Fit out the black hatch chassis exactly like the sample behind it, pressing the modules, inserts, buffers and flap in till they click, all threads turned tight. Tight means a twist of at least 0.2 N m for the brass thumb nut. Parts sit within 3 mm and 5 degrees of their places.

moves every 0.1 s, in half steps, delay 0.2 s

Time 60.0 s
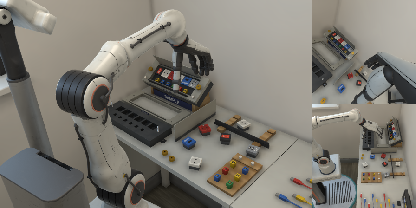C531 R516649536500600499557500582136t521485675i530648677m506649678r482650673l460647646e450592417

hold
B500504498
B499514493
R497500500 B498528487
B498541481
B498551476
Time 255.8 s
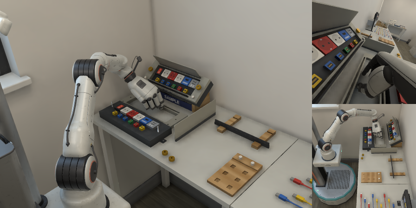C531 R480727620525594523570499429017t521540676i522594678m509561605r486557593l470556584e426633529

R521498518t501501500
R520498517t501507499i500493499m500500497r500500498l500500498
R521498516t502508498i501492498m500499495r500500496l501500496
R520498517t501507499r500500496
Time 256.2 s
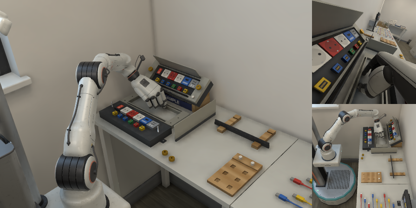C531 R485727624525594523570499429014t521542676i522592678m509561605r486557593l470556584e428637532

R518498516t501502500i500498500m500500495r500500496l501501496
R515498513t500499501i499501501m500500495r500500496l501501496
Rt500497501i499502501m500500496r500501496l500501497
Ri499502500m500501497
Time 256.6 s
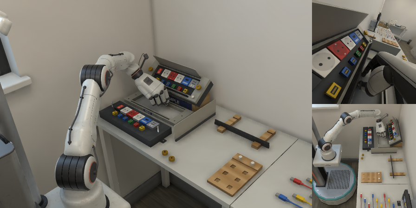C531 R489727628524594523570499429006t521547675i522586677m509561597r486557587l470557578e430641535

R500496497m500501499r499502499
hold
Rt500494501i499505501m499500505r500499504l500499504
Rt500494501r500499504
R492494491t501494501
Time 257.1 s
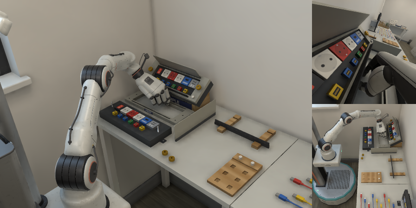C531 R489727628525594524570499429011t521544676i522589677m509562597r486558586l470557578e430641535

R485490481m500500503r500500503l500500502
R472474471t501500500m500500503r500500503l500500503
R466464465500496500500t500502500m500500503r500500503
R470466471495472503500m500500503r500500503l501500502
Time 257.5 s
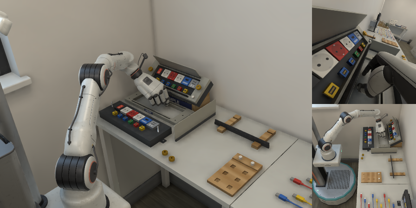C531 R486724625525594524570500429018t522538677i521593678m509561602r486557591l469556582e428636532

R480480480488448505500m500501503
R488488484485432505500
R486492485482426505500i501499500m499501501
R483494486482424503500m499500501
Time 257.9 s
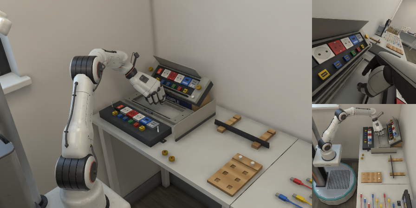C531 R480720621514596523590497457016t522540677i521593678m509562605r486557594l470556584e426623519

R482494487484422500500
R482496487484422497500
R482496487484422494500
R479496487485424493500
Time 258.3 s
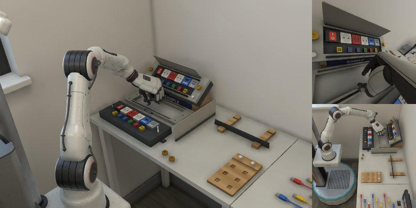C531 R476720618503599514599495516016t522540677i522593678m508562605r486557594l470556584e425614506

R478496489488426492500
R482498490492442493500
R488502489497464495500m499500500
R494502492500482497500
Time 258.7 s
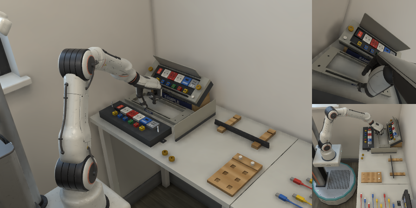C531 R471720615505600504574494567016t522540677i522593678m508562606r486557594l470556584e426609498

R500498497500494500500
R501498498i501500500m499500500
hold
Rm499500500
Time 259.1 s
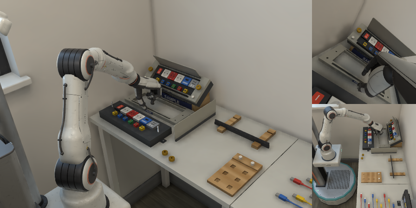C531 R470720614505600504571494571016t522540677i523592678m507562605r486557594l470556584e426609496

Ri501500500m499500500
R500500497m499500500
R503516497m499500500
R504530495500498500500m499500500
R504532495m499500500
R501522496m499500500
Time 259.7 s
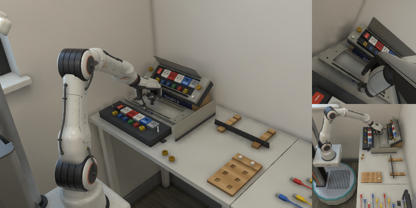C531 R471723614505600504571494571016t522540677i525592678m506562606r486557594l470556584e426610498

R500510497m499500500
Ri500501500m499500500
Rm498500500
Ri501501500
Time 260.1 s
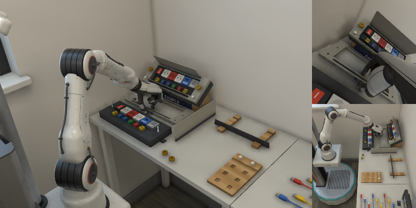C531 R471727614505600504570494571015t521540677i526592678m504562606r486557594l470556584e427610499

Rt500504500i501500500m499500500
Rt500506500i501498500m499500500
Rt500506500i500499500
Rt500506500i500499500m499500500
Rt500506500i500499500m498500500
Rt500506499i501499500
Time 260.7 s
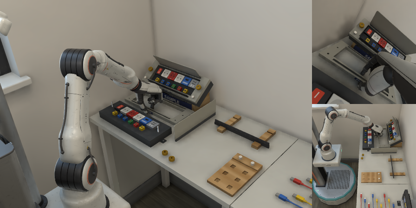C531 R471727614505600504570494571010t521545677i528590678m504562606r486557594l470556584e427610499

Rt500502499
Ri501500500m498500500
Ri498500500m501500500
Ri497500500
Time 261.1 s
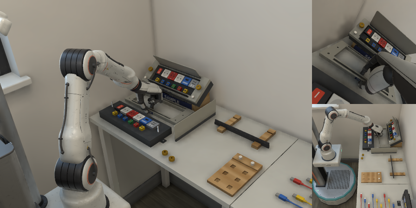C531 R471727614505600504570494571006t521548677i530589678m502562606r486557594l470556584e427610499

Rt501517495i498489496m503500498r500500498l500500499
Rt504534487i502471488m502499495r500500496l500500496
Rt506546478i505459479m502499495r500500496l501500496
Rt505543479i501459480m502500495r500500496l501501496
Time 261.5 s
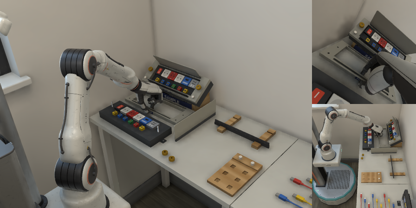C531 R471727614505600504570494571002t522552676i531588678m505561603r486557592l470556583e427610499

Rm502500495r500500496l501501496
Rt511543479i509460481m501500496r500500496
Rm501500496r500501496l500501497
Rm501500496r500501496l500501497
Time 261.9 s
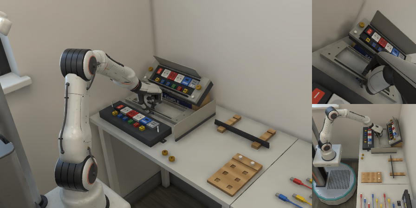C531 R471728614505600504570494571000t517553675i522588677m508561596r486557586l470557578e427610499

Ri510460481m500500497
Ri508459480m500501497r499501496l500501497
hold
Rt510542479m501502498r499502498l500501498
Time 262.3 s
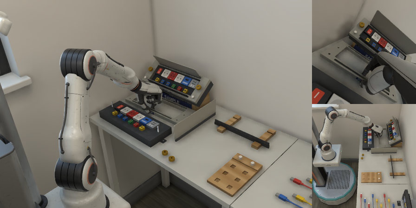C531 R471728614505600504570494571000t517553675i522588677m509561591r486558582l469558574e427610499

hold
Rm500502499r500502499
R500492497
R500484497
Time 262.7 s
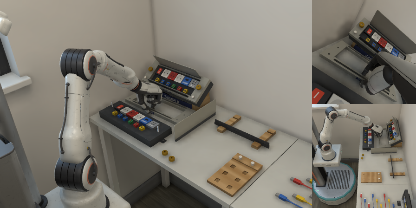C531 R471728614505600504570494571001t517553675i523588677m509563589r486560580l469559572e427610499

R498472496
R498464496
R498474499
R498486499
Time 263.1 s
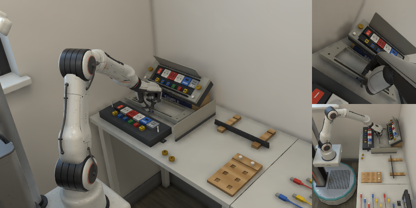C531 R471722614505600504570494571001t517554675i523588677m509564589r486561580l469559572e426609497

hold
Rt509541481
hold
hold
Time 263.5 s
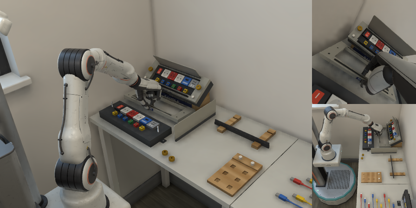C531 R470722614504600503570495571001t517554675i523588677m509564589r486561580l469559572e426609497

R494490492505502494500
R488484489506506490500
R484480488508506488500
R485480487506504490500
R483470480505502494500
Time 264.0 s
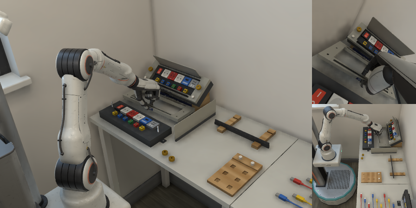C531 R469720613509599506572489569001t516554675i523588677m509564589r486561580l469559572e424608494

R481460473
R473458464
R466462457
R461468447t514540481
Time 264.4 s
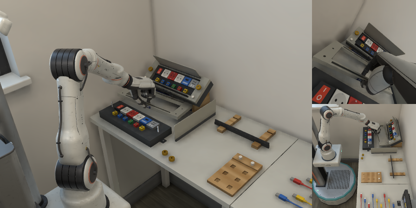C531 R465714608512599509573485567000t514555674i523588677m509564589r486561580l469559572e421605486

R456476441
R453484435
R450488433
R452494434
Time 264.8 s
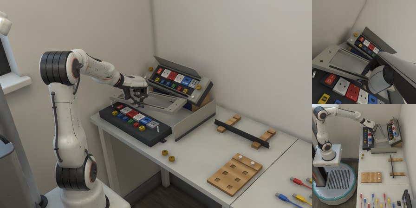C531 R455708595513599510572484567000t513555674i523588677m509564589r486561580l469559572e418602471

R452498437
R457502446t516540481
R463502454
R475502468
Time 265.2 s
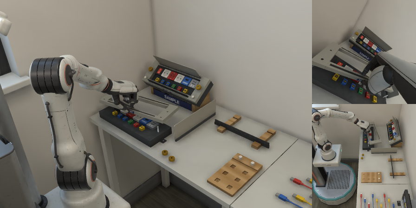C531 R446708583513599510572484567000t513555674i523588677m509564589r486561580l469559572e417601458

R484502478
R492502488
hold
hold
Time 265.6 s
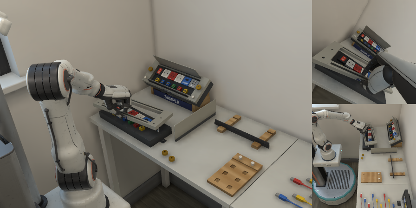C531 R441708577513599509573484567000t514554674i524588677m509564589r486561580l469559572e417602454

hold
R500496497500500500500
hold
R500496500501506498500
